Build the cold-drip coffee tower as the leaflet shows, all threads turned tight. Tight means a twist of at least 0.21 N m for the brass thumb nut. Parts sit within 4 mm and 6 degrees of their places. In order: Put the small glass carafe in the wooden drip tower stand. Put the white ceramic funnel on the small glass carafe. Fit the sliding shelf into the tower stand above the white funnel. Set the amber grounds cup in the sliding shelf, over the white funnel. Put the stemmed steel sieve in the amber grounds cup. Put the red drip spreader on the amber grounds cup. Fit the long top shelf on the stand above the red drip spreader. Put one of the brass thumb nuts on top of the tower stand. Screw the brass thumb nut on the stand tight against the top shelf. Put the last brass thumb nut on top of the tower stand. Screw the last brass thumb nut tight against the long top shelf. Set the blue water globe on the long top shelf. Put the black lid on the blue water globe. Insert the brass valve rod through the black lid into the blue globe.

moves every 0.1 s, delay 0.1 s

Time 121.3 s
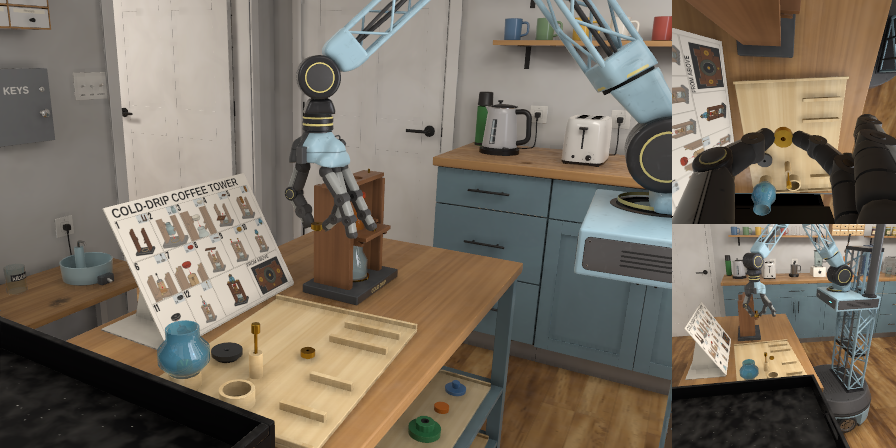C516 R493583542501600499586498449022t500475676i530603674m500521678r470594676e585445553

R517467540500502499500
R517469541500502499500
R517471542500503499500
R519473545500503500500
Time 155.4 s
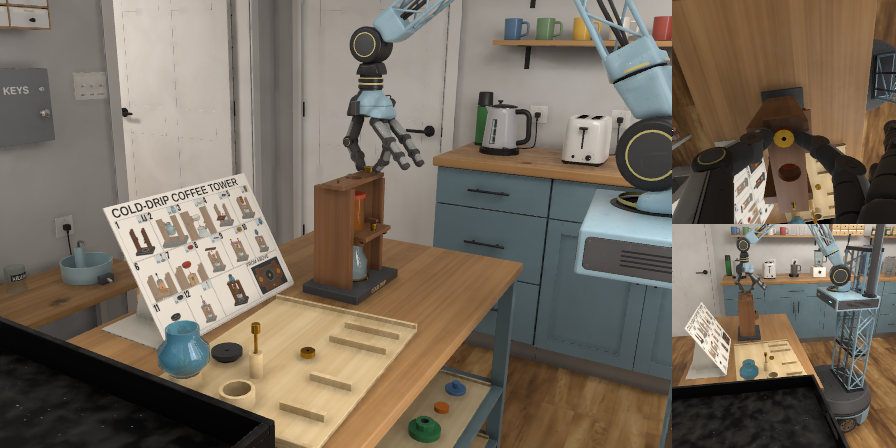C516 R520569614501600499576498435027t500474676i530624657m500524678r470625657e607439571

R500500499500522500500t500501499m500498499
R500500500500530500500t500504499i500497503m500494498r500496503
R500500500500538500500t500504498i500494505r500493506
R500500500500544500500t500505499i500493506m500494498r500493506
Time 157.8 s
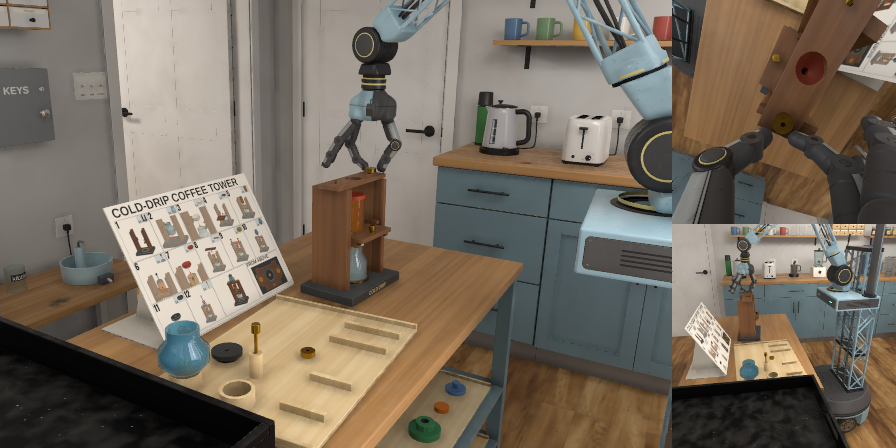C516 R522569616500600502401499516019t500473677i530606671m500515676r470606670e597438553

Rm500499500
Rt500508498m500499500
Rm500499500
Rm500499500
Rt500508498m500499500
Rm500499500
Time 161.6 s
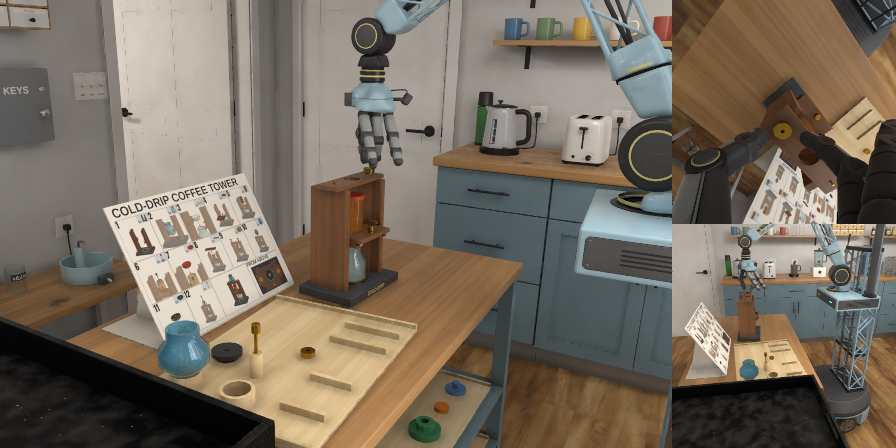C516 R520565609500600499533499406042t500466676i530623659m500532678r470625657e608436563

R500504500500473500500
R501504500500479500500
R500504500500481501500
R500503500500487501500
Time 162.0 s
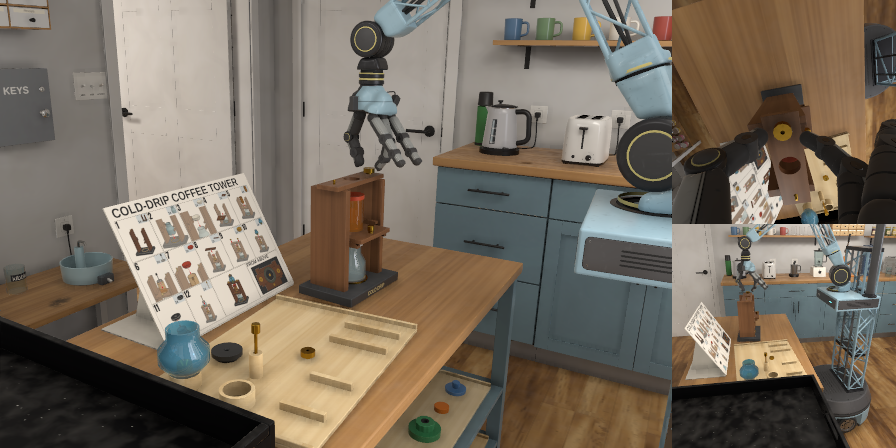C516 R520567609500600499572499430042t500466676i530623659m500532678r470625657e608437567

R500502500500495500500
hold
hold
R501500501500501500500t500502500i500502498m500498500
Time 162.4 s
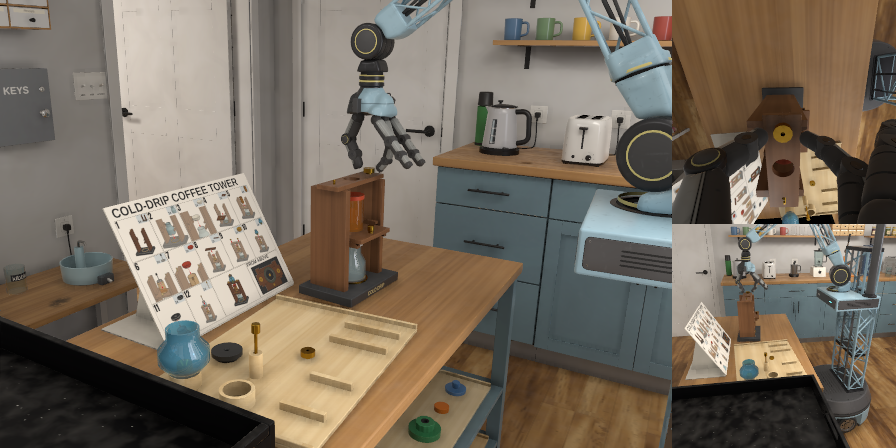C516 R520568609500600499580499439042t500466676i530623659m500532678r470625657e609437568

Rt500505500m500495500
R500500502500501500500m500494500
R500499502500502500500t500505500m500494500
R500500501500503500500t500505500m500494500
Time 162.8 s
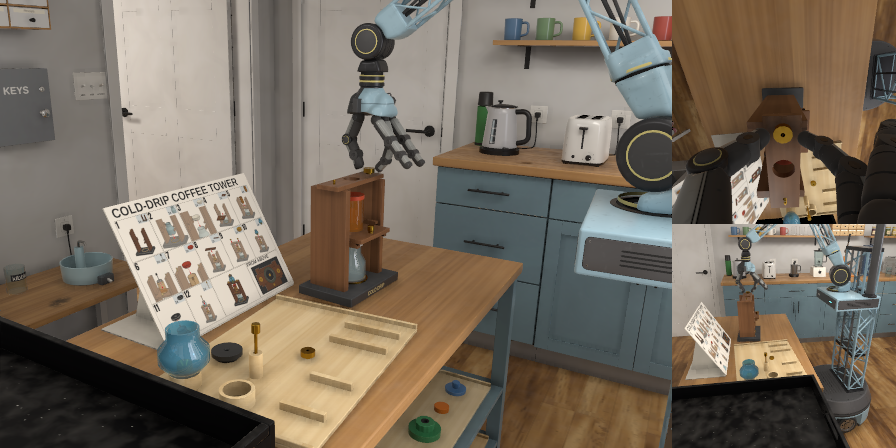C516 R520568610500600499579499438035t500470676i530622660m500528678r470625657e609437568

R500500500500503500500t500505500m500494500
R500500500500504500500t500505500m500494500
R500500500500506500500t500505500m500494500
R500500500500509500500t500505500m500499500
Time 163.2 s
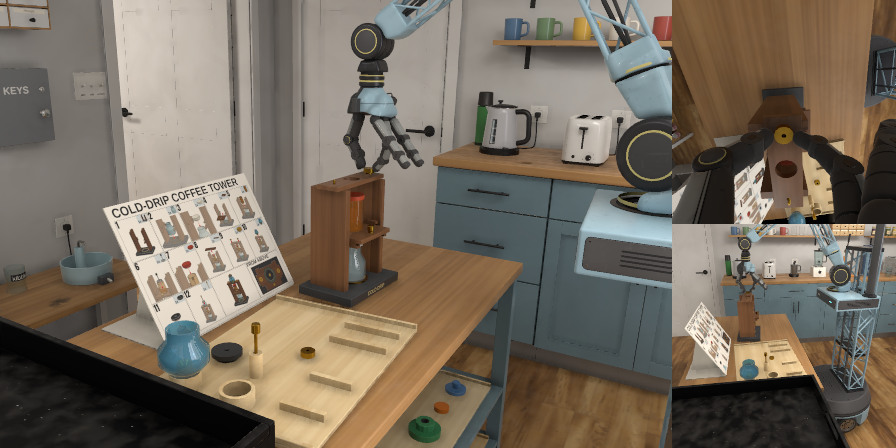C516 R520568610500600499576499435025t500474676i530622660m500522678r470625657e608437568

R500500500500514500500t500505500
R500500500500526500500t500505498i500502498m500490496r500499501
R500500500500538500500i500500499r500497502
R500500500500544500500t500504498i500499500m500489497r500497503
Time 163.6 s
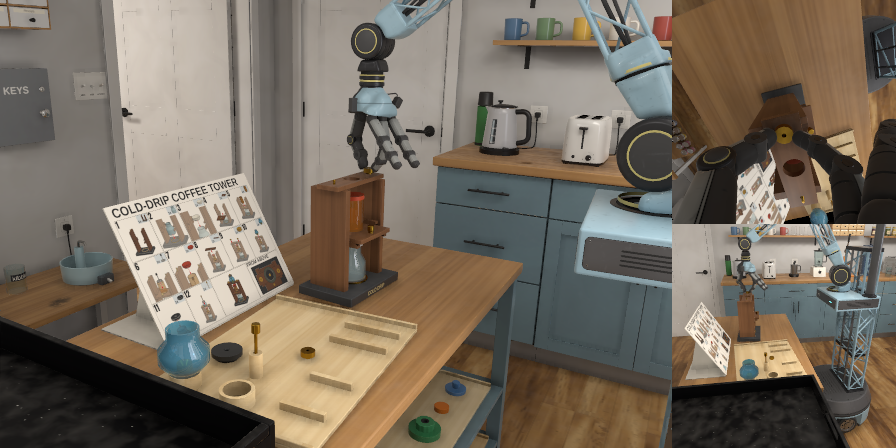C516 R520568610500600499558499419019t500479676i530622660m500521679r470625657e608437566

R500501500500545500500m500492498r500497502
R500501501500545500500i500502498r500495504
R500501501500545500500t500503499m500492498
R500501501500545500500t500504499i500504497m500491497r500495504
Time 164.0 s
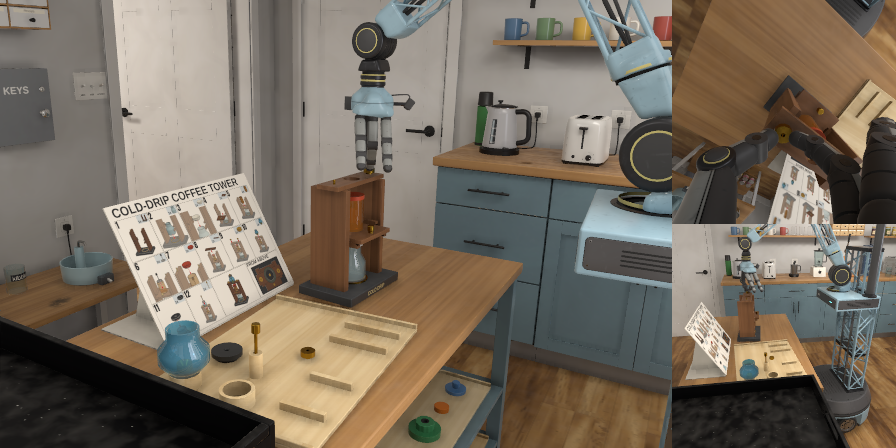C516 R520567610499600499497499400013t500480675i530616665m500517677r470620661e606436562

R500502501500544499500t500504499i500503497m500491497r500496503
R500502501500544499500t500505499i500503498m500490497r500496503
R500502502500545500500t500505498m500489496r500497502e490500487
R500502502500545500500t500505498i500496503m500488495r500497502
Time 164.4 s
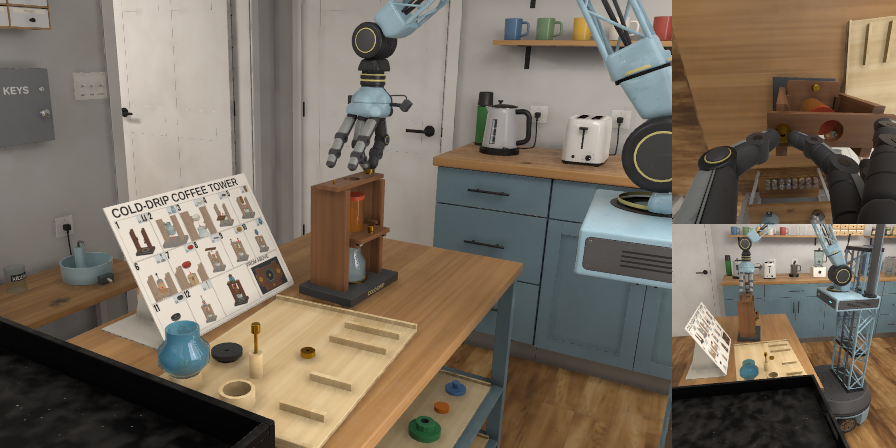C516 R520567610499600500437499423009t500483674i530618663m500515677r470615665e604436558

R500502502500545499500t500505498i500497502m500487495r500497502
R501502502500545499500i500497502m500486494r500497502
R501502502500545500500t500505498i500497502m500485494r500497502
R502502501501544500500t500506498i500495503m500484493r500497502
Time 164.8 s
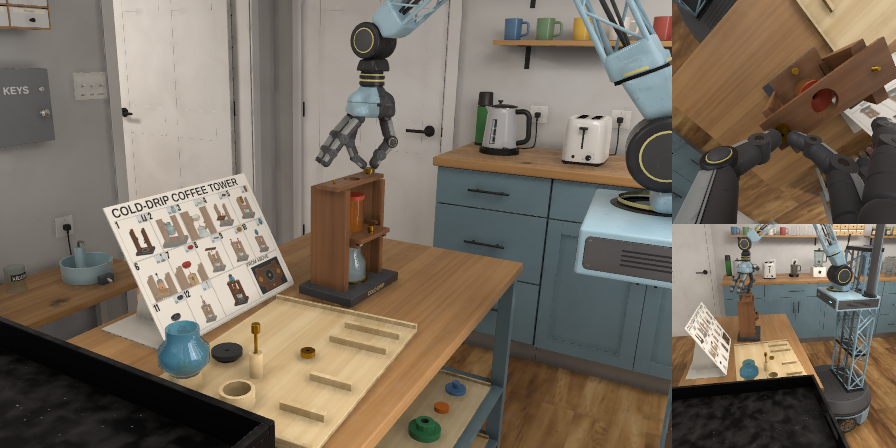C516 R520567610499600500402499478006t500485674i530615665m500514677r470612667e600436552

R502502501500544499500i500495503m500483493r500497502
R502502501500545499500t500507497i500495503m500482492
R502502501500545499500t500508497i500496502m500481492r500497502
R502502501500545500500t500509496i500496502m500480491
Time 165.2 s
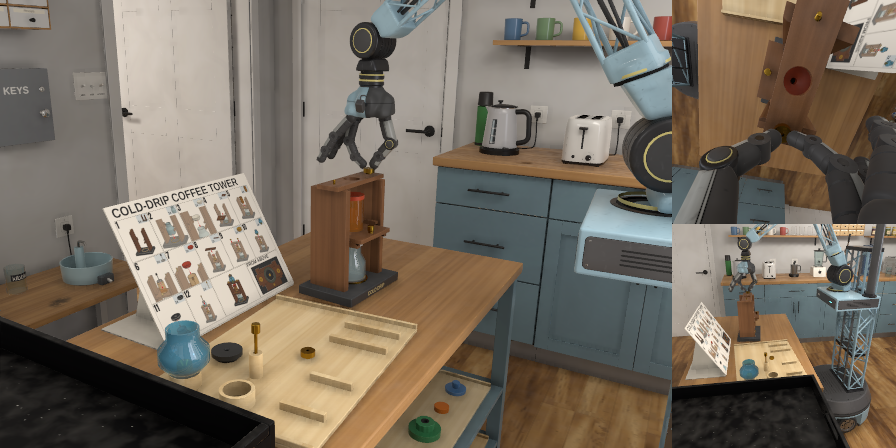C516 R520567610499600501409499542006t500485674i530610668m500514677r470609669e597437548

R502502500500545500500t500510496i500497502m500479490r500497502
R502502500500545499500i500498502m500478489r500497501
R501502500500544499500t500511495i500498502m500477489r500497501e487505486
R501502499500544499500t500512495i500497502m500476488r500498501
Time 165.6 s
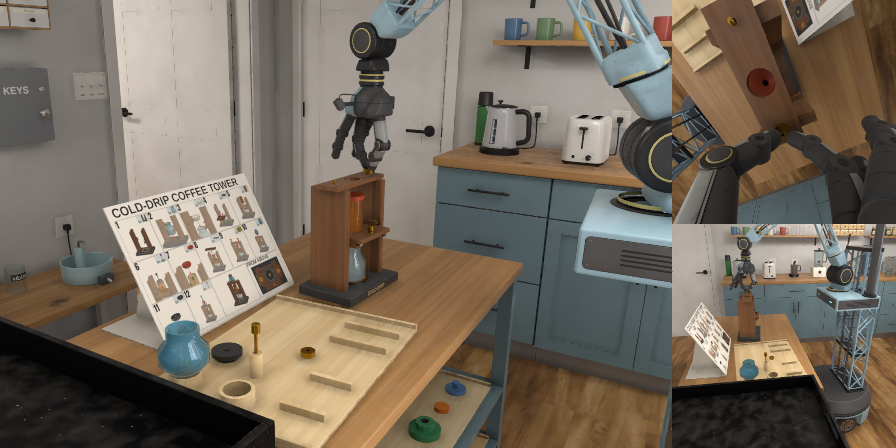C516 R520567610500600501448499585006t500485674i530606670m500514677r470606671e594438544

R501502499500545499500t500513494i500497502m500475487r500498501
R501502499500545499500
R501502499500543500500t500514493i500497501m500473486r500497502
R500502499500535500500
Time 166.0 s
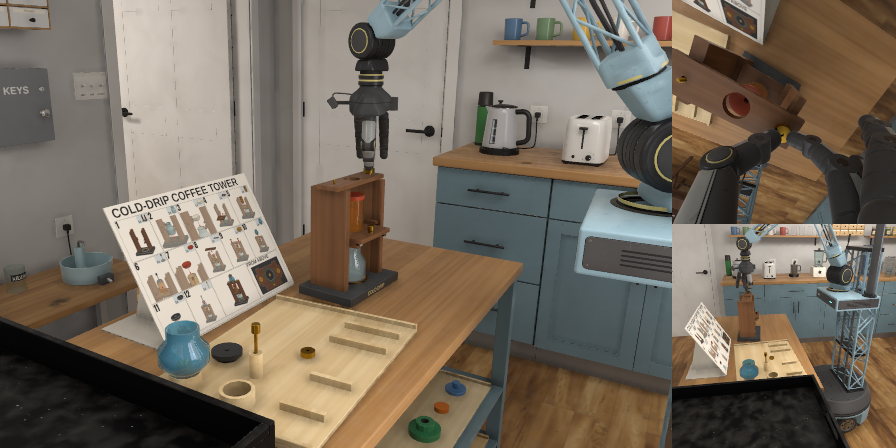C516 R520567611501600501519499598006t500484674i530603672m500513677r470603672e589440538

R500502499500527500500t500516493i500498501m500471485r500497502
R499502499500522499500t500517492i500498501m500470484r500497502
R499502499500521499500i500497502m500469483r500497501
R499502499500521500500
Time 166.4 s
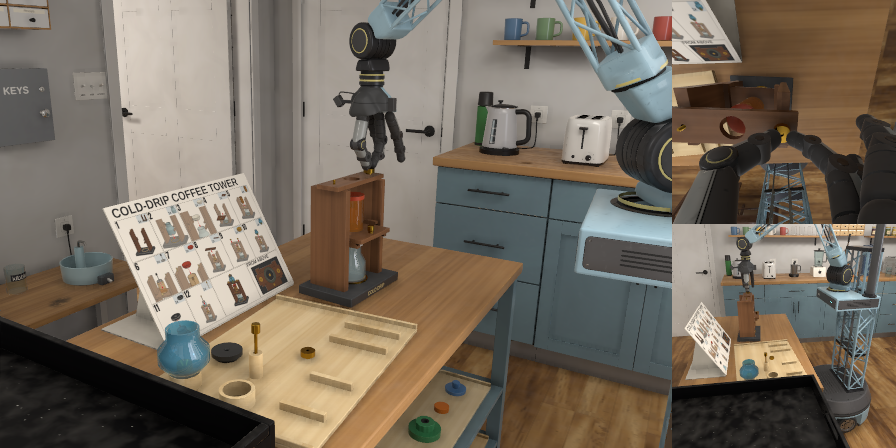C516 R521567611501600500559499581006t500484674i530601674m500513677r470600674e586441535

R499502499500521500500t500518491i500497501m500467481r500497501
R499502500500522500500
R498502500500522500500t500519491i500497501r500498501e490506491
R498502500500521500500
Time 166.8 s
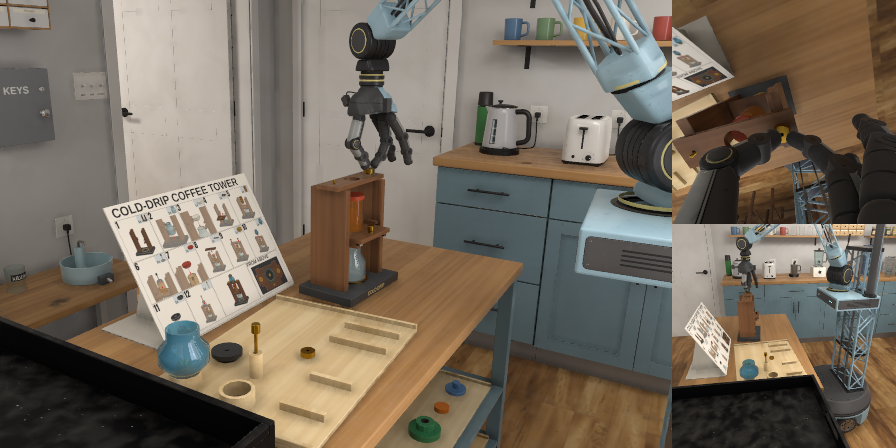C516 R521567610501600500581499558006t500484674i530597675m500513677r470597675e584442532

R498502500500521500500
R498502500500522500500
R498502500500522500500
R498502501500521500500
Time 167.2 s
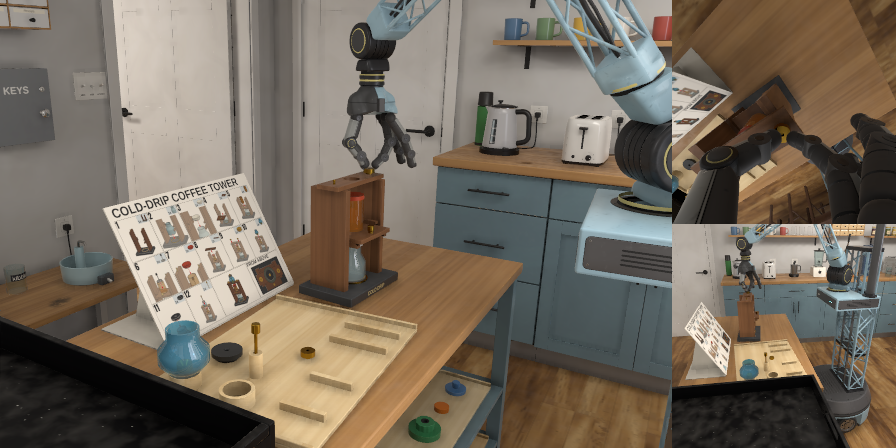C516 R521567610501600499596499530006t500485674i530595676m500513677r470596676e581444528

R498502501500521500500
R498502501500522500500
R498502501500521500500
R498502501500516500500
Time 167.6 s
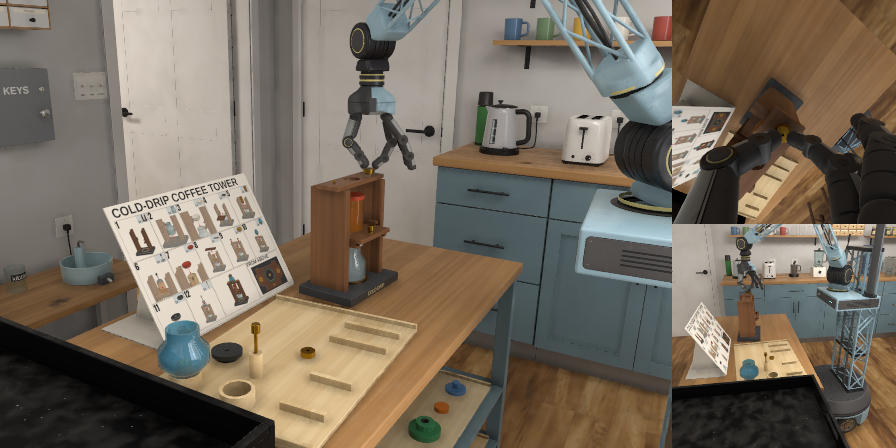C516 R521567610501600499600499499006t500485674i530595676m500514677r470596676e579446525

R498502500500511501500
R498502500500508501500
R498502500500508500500
R498502499500508500500
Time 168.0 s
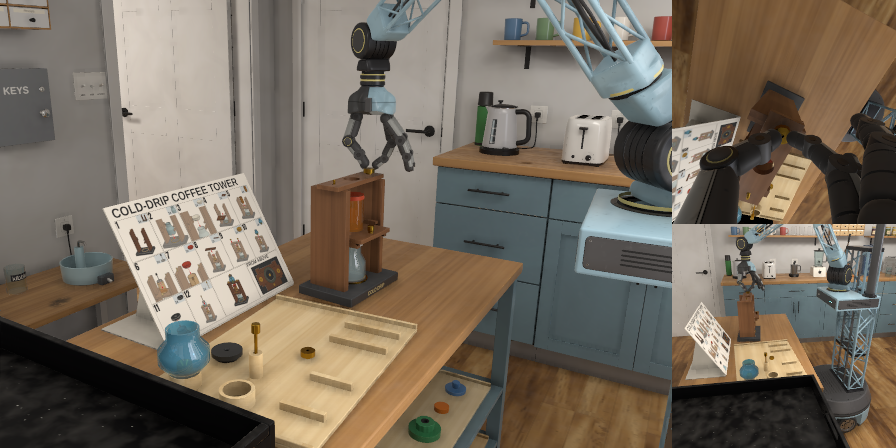C516 R521567610501600499598499481005t500485674i530595676m500514677r470596676e577447524

R498502499500507500500
R498502499500507500500
R497502499500507500500
R497502499500508501500
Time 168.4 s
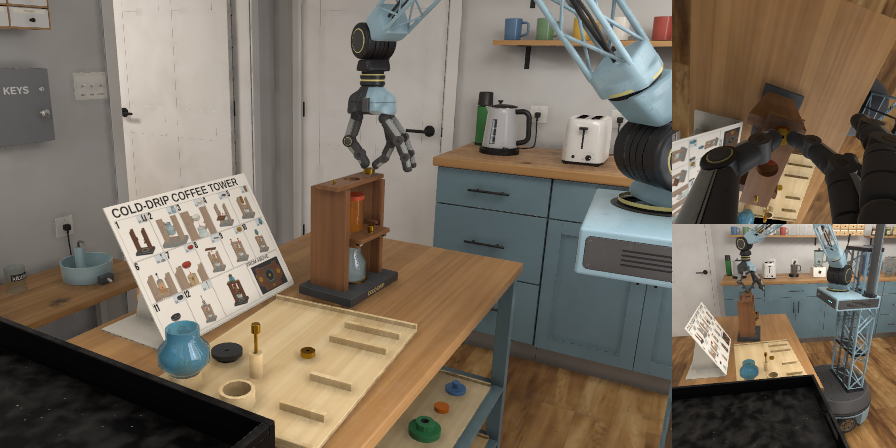C516 R521567611501600499596499471005t500485674i530595676m500513677r470596676e576448523

R497502498500508501500
R497502498500507500500
R499500500500499500500
hold
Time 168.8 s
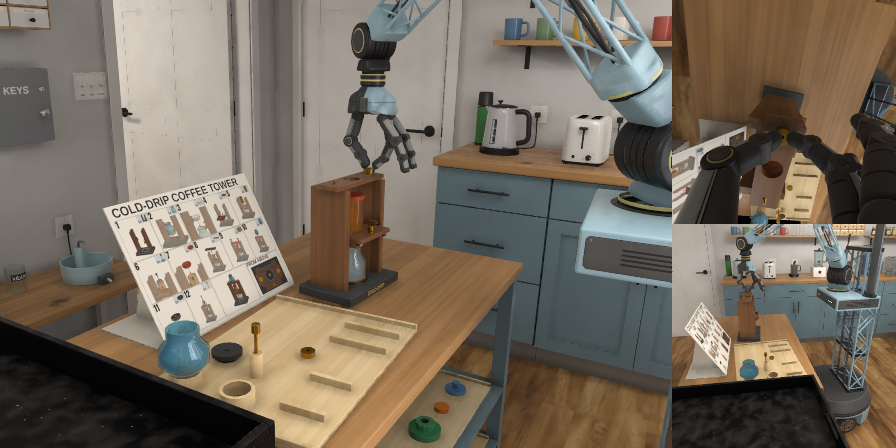C516 R521567611501600499592499460005t500485674i530595676m500513677r470596676e575449522

hold
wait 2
Rr500499501
R499499500t500511494i500506497m500476487r500505498
Rt500497499i500517491m500496496r500517491
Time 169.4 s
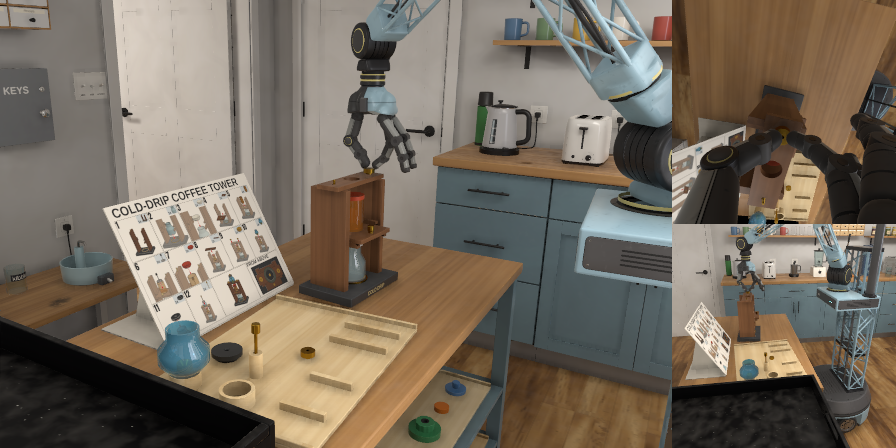C516 R521567611501600499593499462005t500485674i530595676m500513677r470596676e576449522

R499498500t500486502i500523487m500512501r500517490
R499497500t500483502i500520487m500516501r500518488
Ri500514489m500517502r500514489
R500499500t500492501i500509493m500509501r500512490
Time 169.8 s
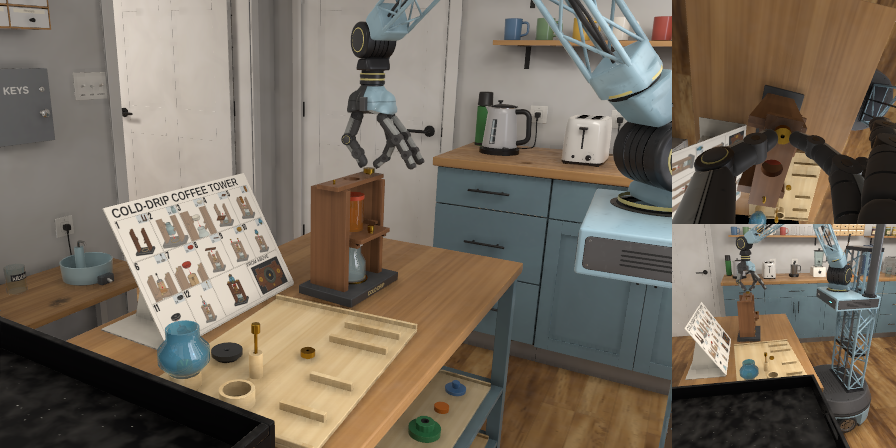C516 R521566611501600499593499462021t500477675i530616664m500521677r470613666e576448522

R500499500t500497501m500502501
R500498500m500499500r500504497
R500497500
R500492500i500501499
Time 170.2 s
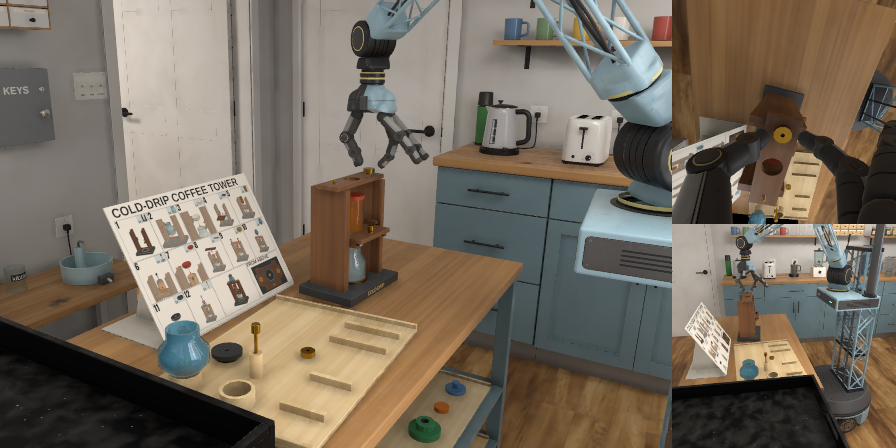C516 R521566611501600499593499463037t500469676i530624658m500529678r470625657e576448522

R500485500
R501482500
R501485500
R500492500
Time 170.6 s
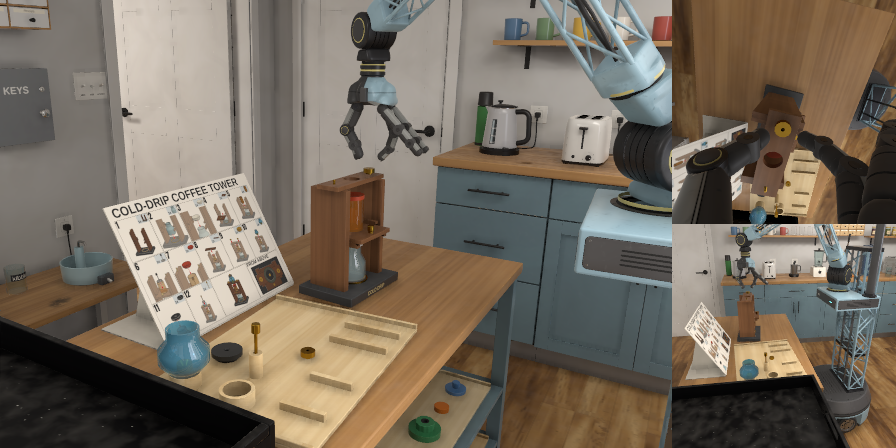C516 R521560611501600499593499463036t500469676i530623658m500528678r470625657e578446521

hold
hold
hold
R497501491500493500500m500501500
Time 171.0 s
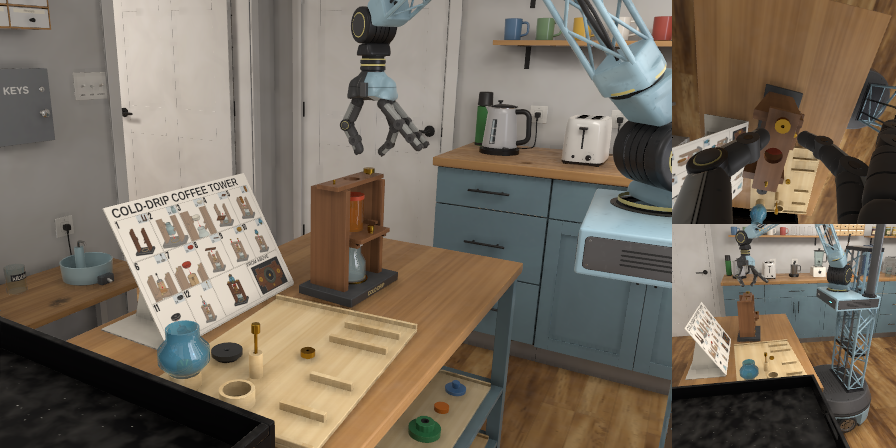C516 R521558611501600499593499463036t500469676i530623658m500528678r470625657e579446521

R493502480500485500500
R490504468500476500500
R487505461500469500500
R484506455500465500500
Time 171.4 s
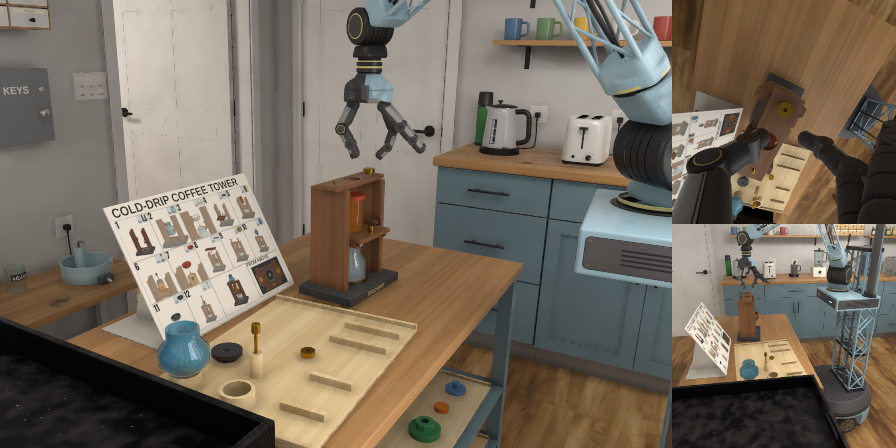C516 R518560601501600499599499488037t500469676i530623658m500529678r470625657e582444519

R484507452500463500500
R484507450500462500500
R483506451500462500500
R483506451500462500500
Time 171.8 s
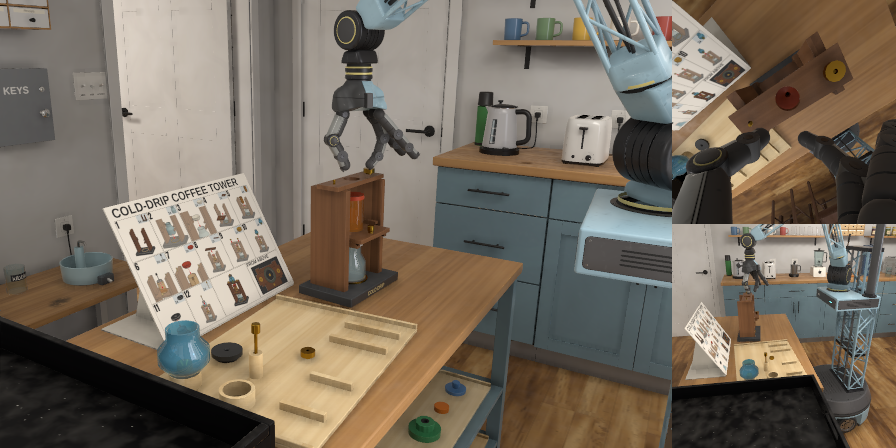C516 R512563580502600500591498542037t500469676i530623658m500529678r470625657e589440515

R484507451499462500500
R484507451499462500500
R484507452500463501500
R484508451500463501500
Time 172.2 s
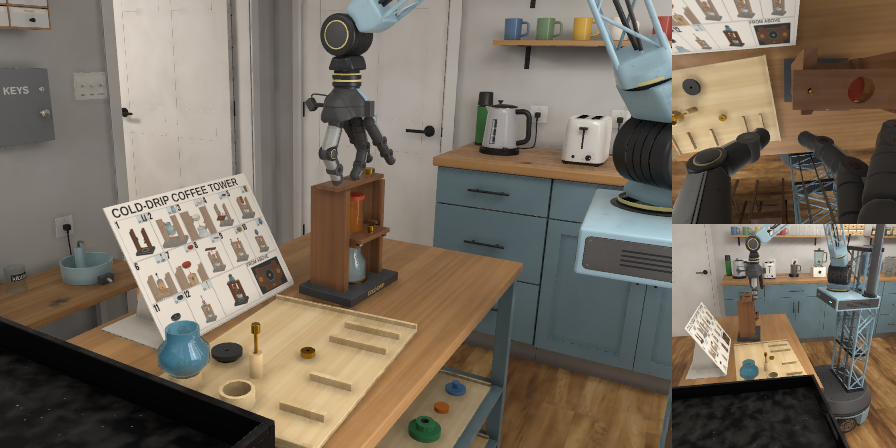C516 R505566560502600501554498584037t500469676i530623658m500529678r470625657e593438513

R484509451499462500500e498502491
R483513452499462500500
R484520453500464500500
R486532459500468501500
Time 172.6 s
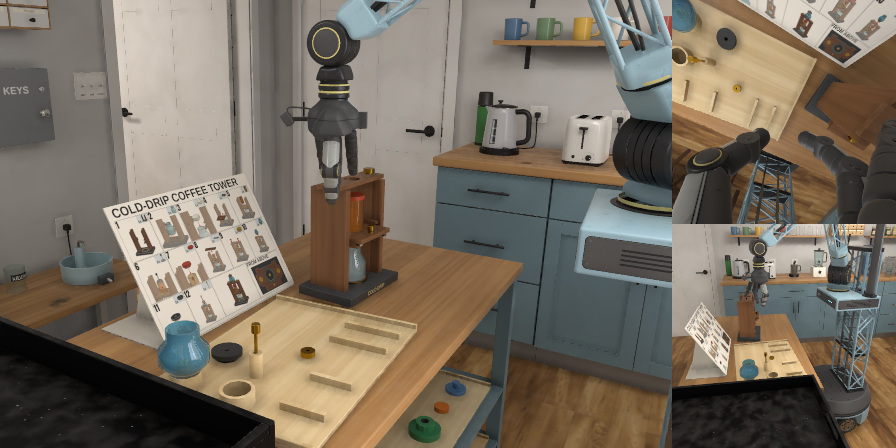C516 R500569541501600502508498600037t500469676i530623658m500529678r470625657e592439509

R489542465499473501500
R490550470499477500500
R491551472499478500500
R491552473500479501500
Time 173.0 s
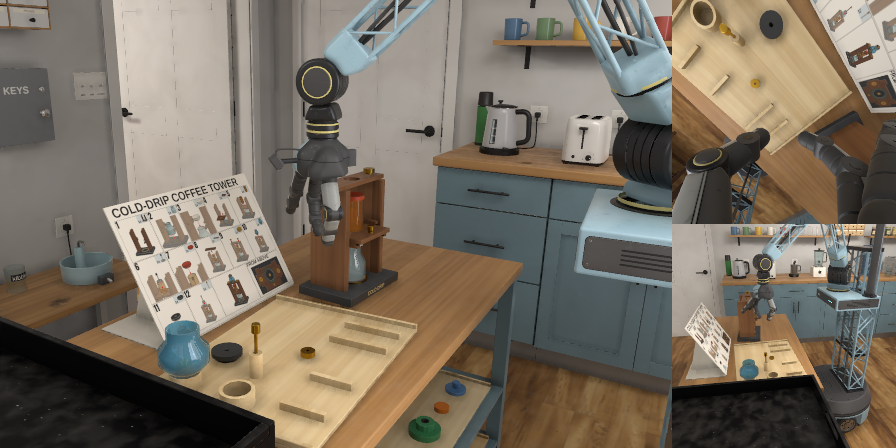C516 R494589524501600502462499592037t500469676i530623658m500529678r470625657e584445506

R491552473500479501500
R491552473499479501500
R490551474499479501500
R491547476500480501500
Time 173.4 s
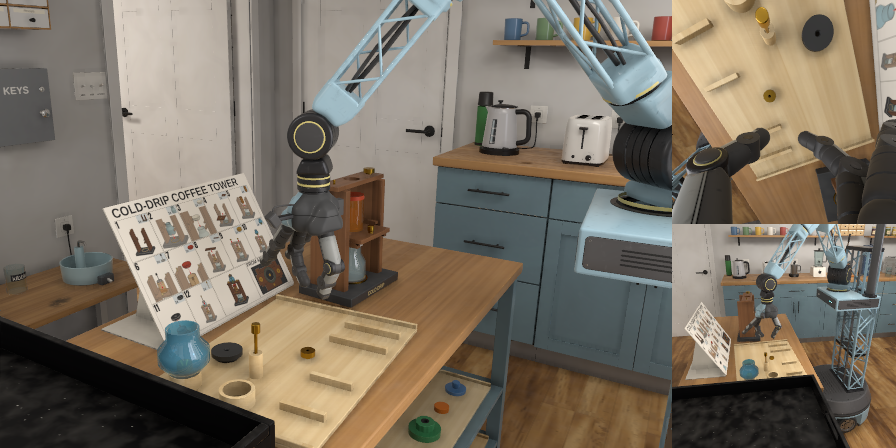C516 R491611512500600502434499576037t500469676i530623658m500529678r470625657e571455503

R493543477500482501500
R494533482499487501500
R496523490499491501500
R498511496
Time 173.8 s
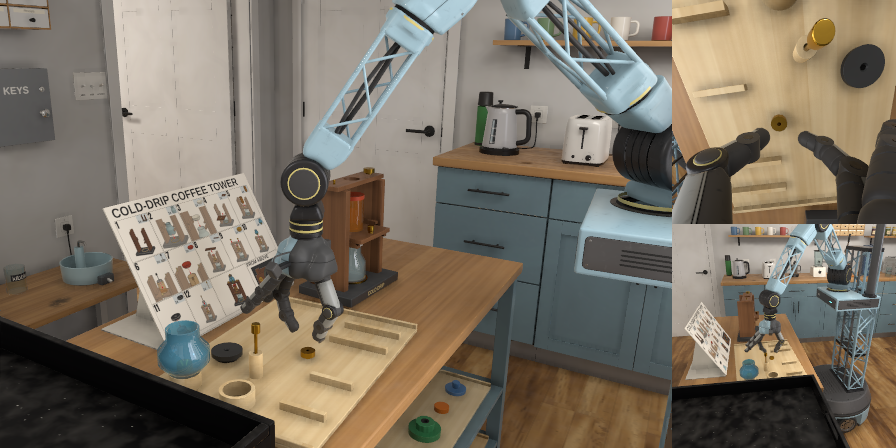C516 R488627502500600501418499558037t500469676i530623658m500529678r470625657e561466501

R500504498
hold
R500499500500500500500
hold
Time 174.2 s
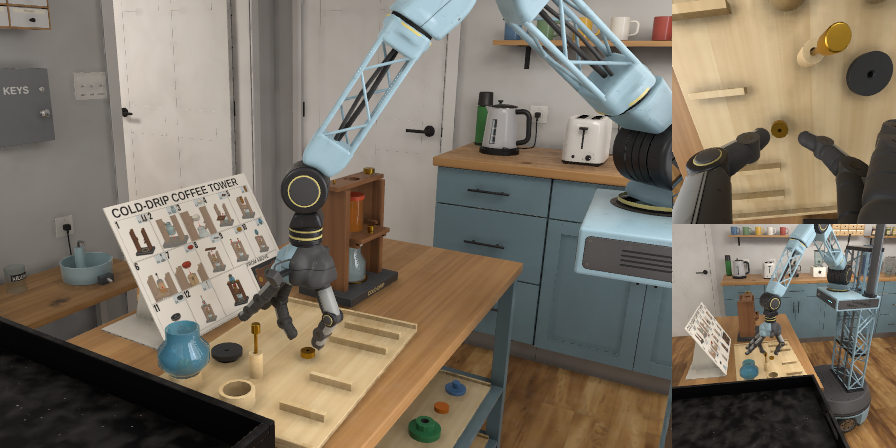C516 R488629502499600501417499556037t500469676i530623658m500529678r470625657e560468501

R500500500
R502502500
R503504500
R503505499
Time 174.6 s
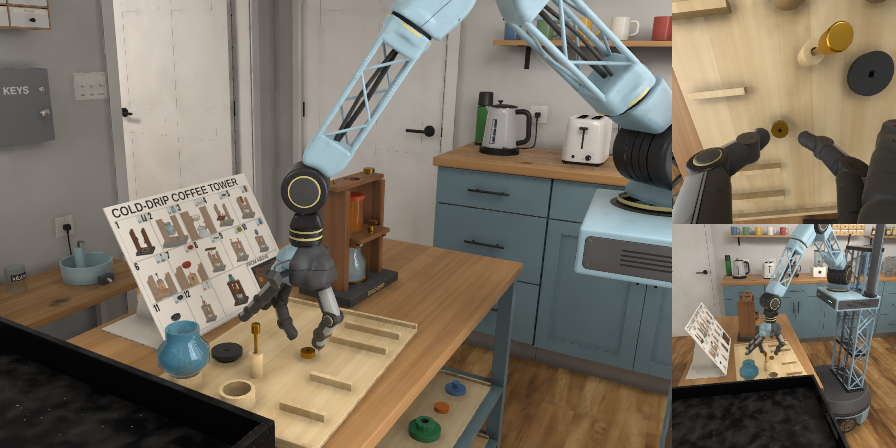C516 R488630502499600501417499556037t500469676i530623658m500529678r470625657e559468501

R502505499
R502505499
R502505500
R502506500
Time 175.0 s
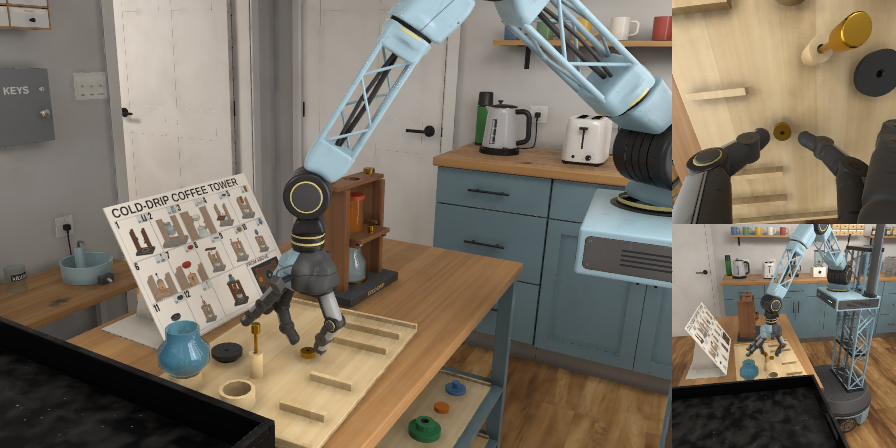C516 R489632501499600501417499556037t500469676i530623658m500529678r470625657e559469500

R501506500
R501506500
R500506500
R500506501
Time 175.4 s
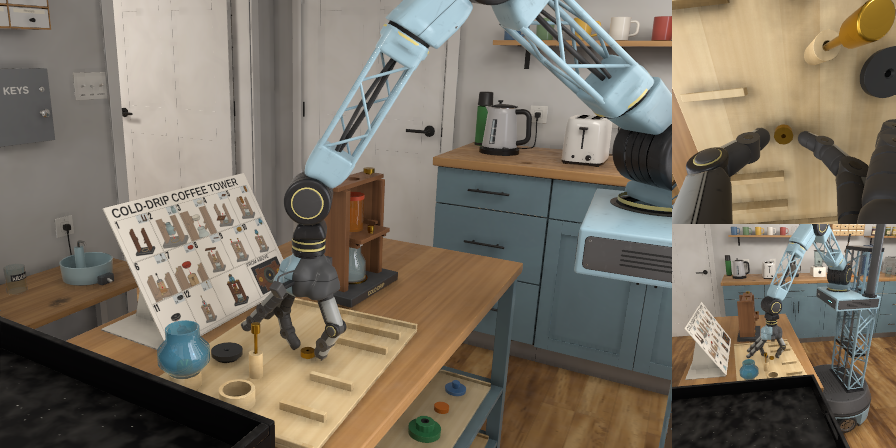C516 R489634501499600501417499556037t500469676i530623658m500529678r470625657e558471500

R500505501
R500505500
R500500500t500499500
hold
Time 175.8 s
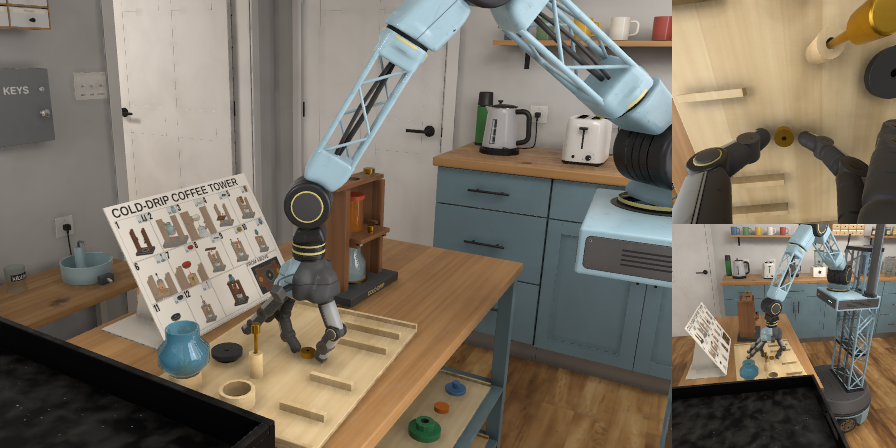C516 R490636501500600501417499556037t500470676i530623658m500529678r470625657e557472500

hold
hold
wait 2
Rt500503500m500497500
Rt500505500m500495500
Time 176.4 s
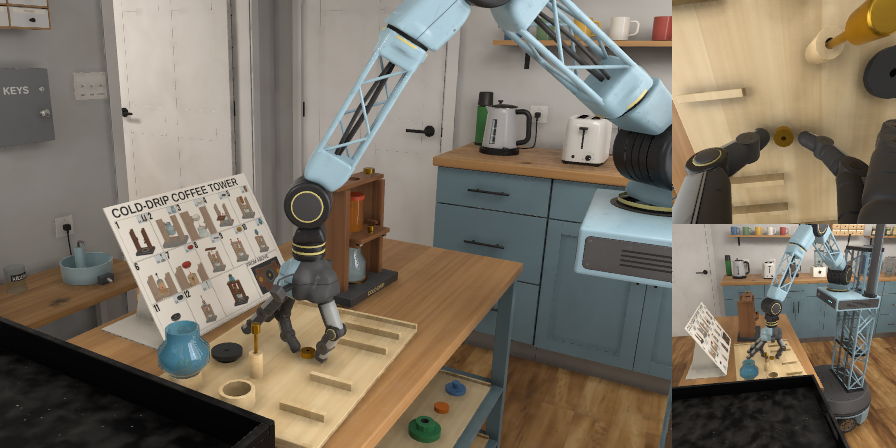C516 R489635501499600501417499556038t500469676i530623658m500529678r470625657e557472500

hold
Rt500505500m500495500
Rt500505500m500495500
Rt500505500m500495500
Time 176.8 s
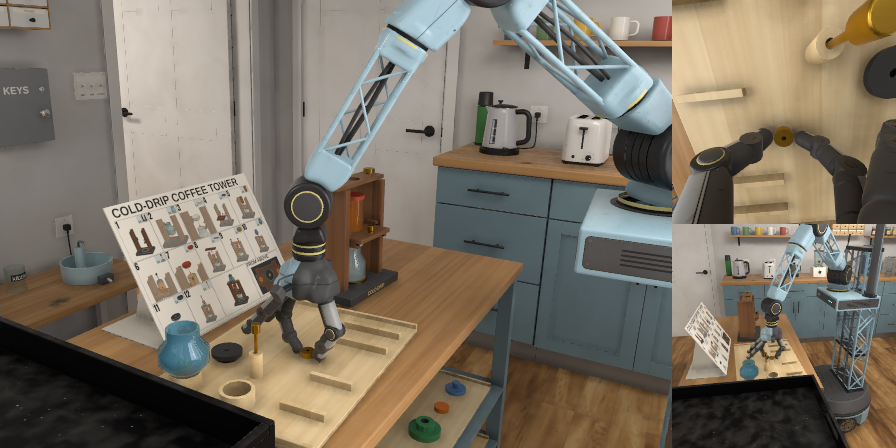C516 R489635501499600501417499556027t500473676i530623658m500524678r470625657e557472500

Rt500502500m500499500
Rt500502499i500501499m500496498r500499501
Rt500505498i500498502m500491497r500496503
Rt500507497i500493506m500488495r500492507
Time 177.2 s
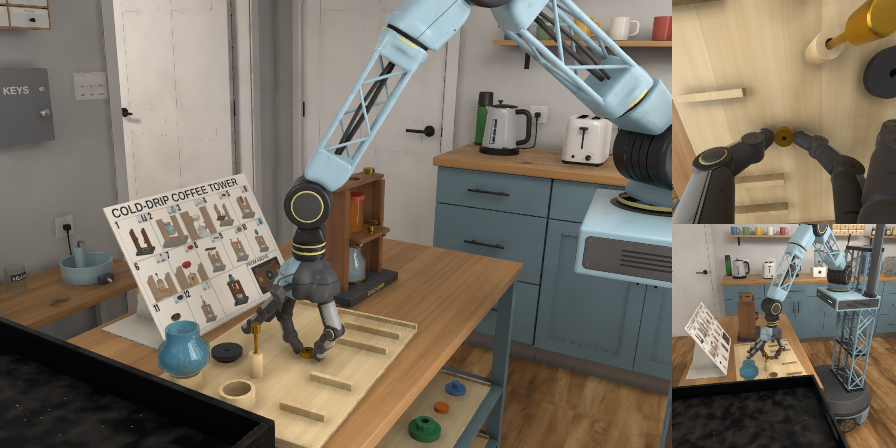C516 R489635501499600501417499556024t500475676i530623659m500522678r470624657e557472500

Ri500491508m500489496r500492507
Rt500508498i500490507r500492506
Ri500492506r500492506
Ri500492505r500492506
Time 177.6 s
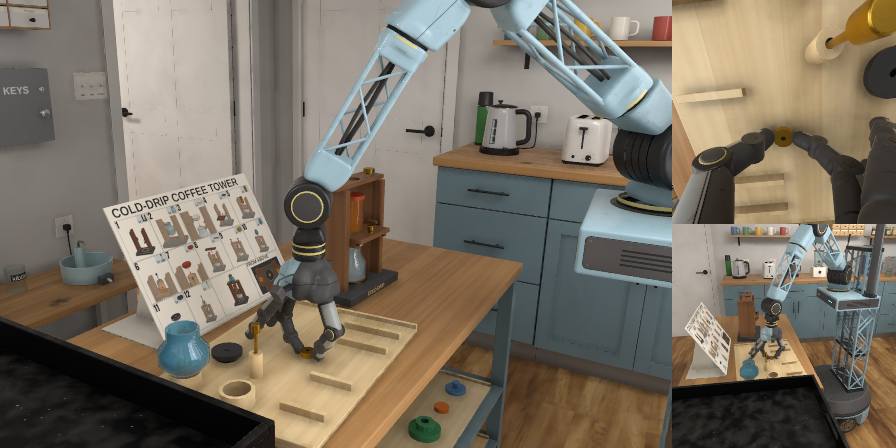C516 R489636501499600501417499556022t500475675i530612667m500521677r470615665e557472500

Ri500492505r500492505
R500496501i500496503
R500486501i500495503r500497502
R501476504500495500500i500497502r500495502
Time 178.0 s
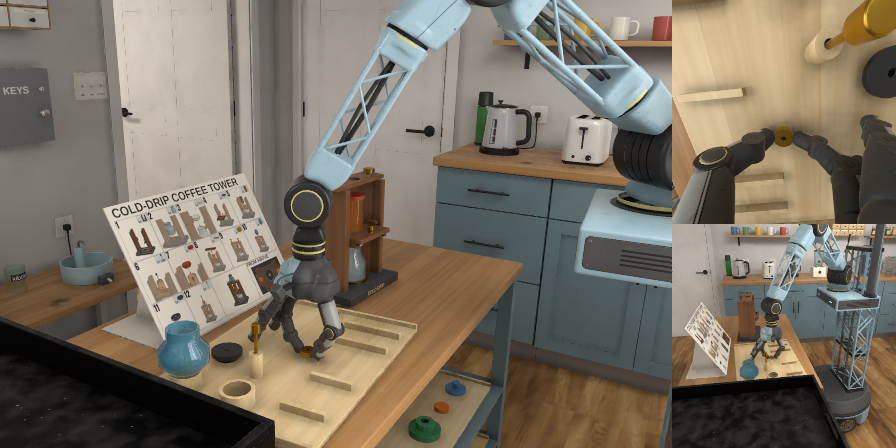C516 R489634501499600501417499556022t500476676i530606671m500521677r470606671e557471500

R503470511500485500500i500502499r500495503
R504469520500475500500r500497502
R504470526500468500500r500496502
R505471528500464500500r500498501
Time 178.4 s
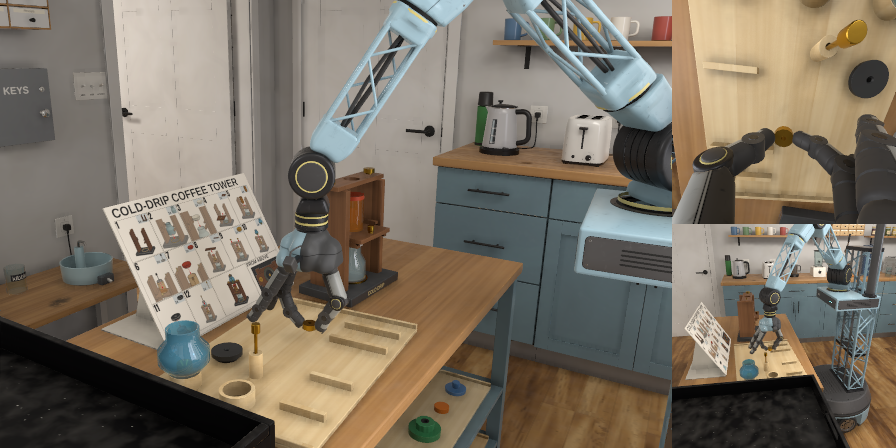C516 R490622507498600501405498532022t500476676i530605673m500521677r470602673e562463507

R505472528500463500500r500499500
R505472528500463500500r500499500
R505472528500464499500
R505472529500464499500r500497501
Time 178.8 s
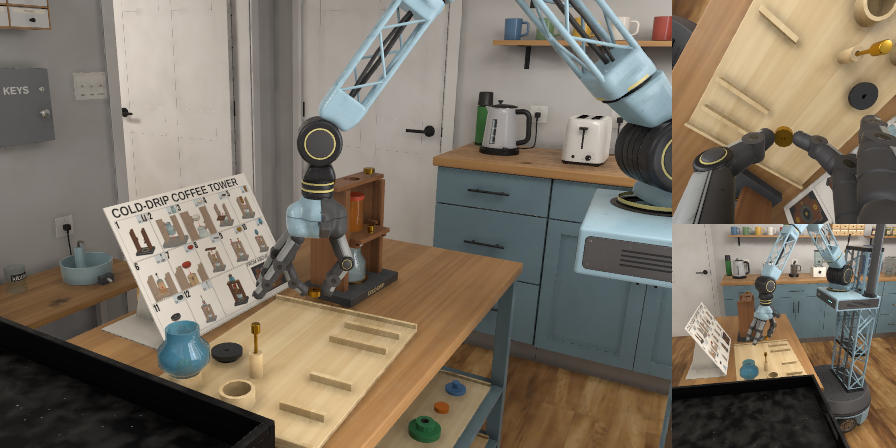C516 R492612517498600500401498485022t500476676i530606671m500521677r470600674e569455522

R504471529500463500500m500490497r500497501
R505471529500463500500r500496501
R505472528500463499500
R505472528500463499500
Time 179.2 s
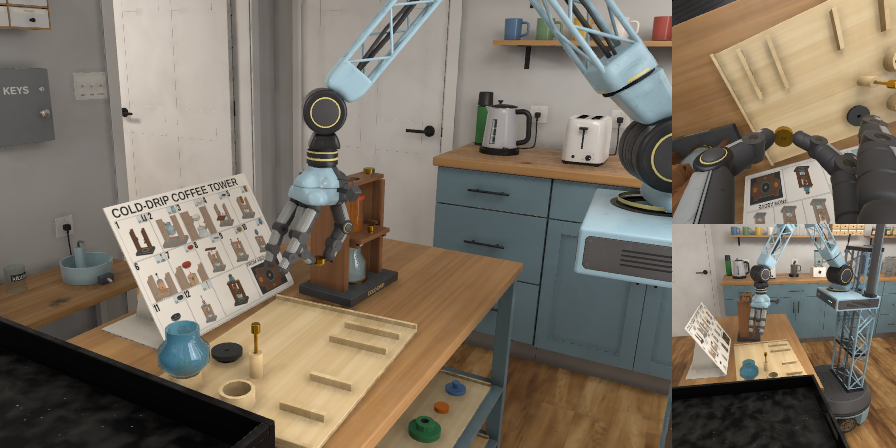C516 R494598531498600499428498431022t500476676i530606671m500522677r470595676e576448537

R505472528500464500500
R505471529500464500500
R505472529500463500500
R504473528500463500500
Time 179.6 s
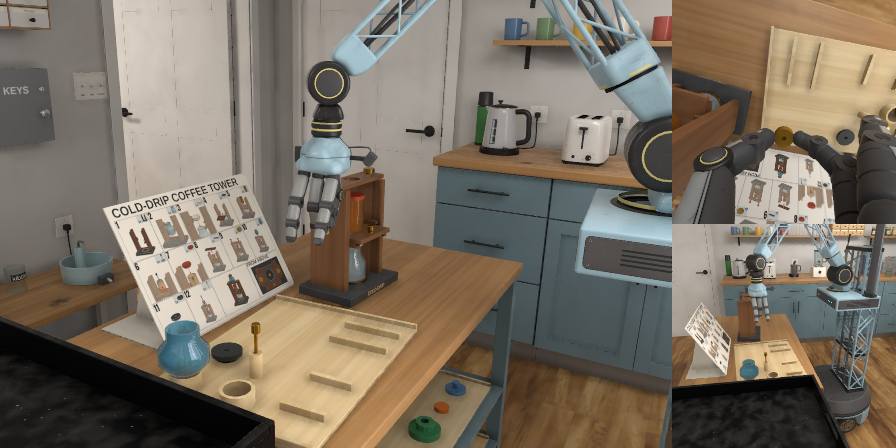C516 R495586543499600499474498404022t500476676i530606671m500522678r470594676e585444549

R505472528500463500500
R505472528500463499500
R504473528500464499500e516496515
R504474528500464500500
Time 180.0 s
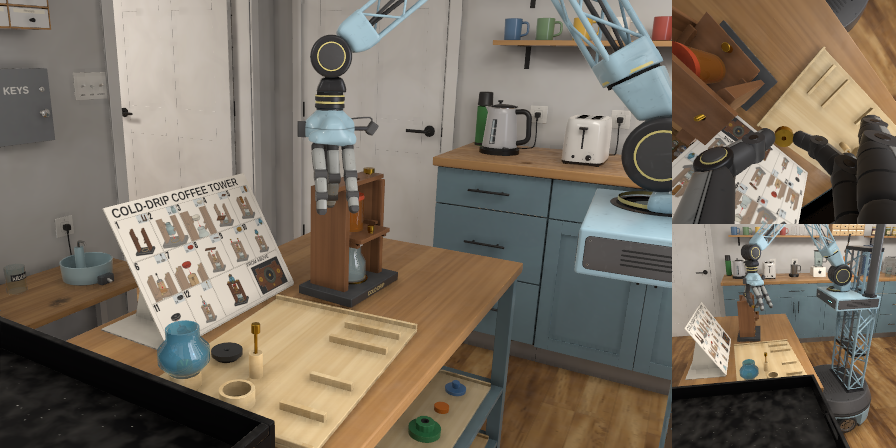C516 R497574555500600498528498404022t500476676i530606671m500522678r470594676e593441559

R505476528500463500500
R505478529500463500500
R505482528500463500500
R504484527500464500500
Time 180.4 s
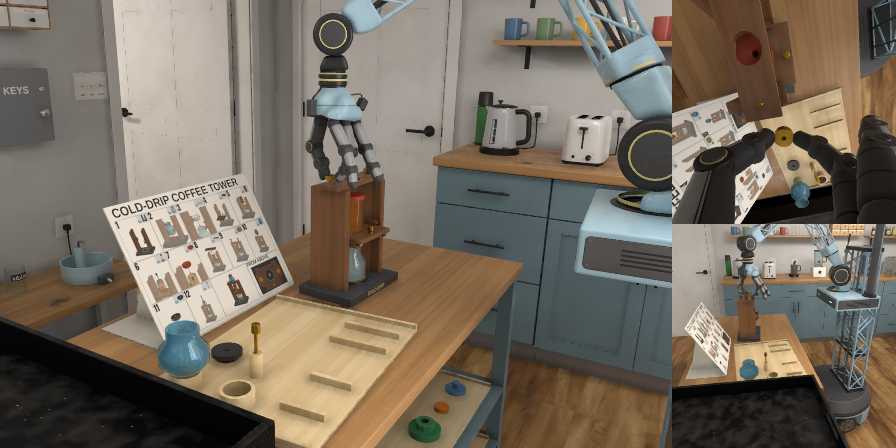C516 R499564567501600498573498432022t500476676i530606671m500522678r470594676e599440566

R505486525500467500500
R504489522500472500500
R503492516501479500500
R501495510501487500500
